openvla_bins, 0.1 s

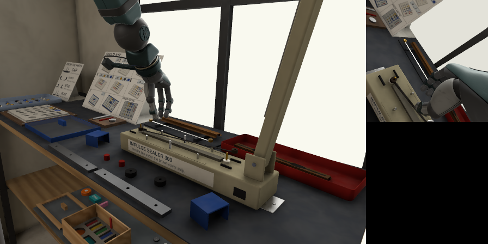R -65 -21 724, 5 97 25, 44 -25 86, 24, tips 15 27 124, 24 66 125, 6 66 125. Base. Camera 310, 3 -96 -28

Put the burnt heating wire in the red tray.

115 126 136 127 120 124 65 128 128 128 128 128 128 128 128 128 128 128 128
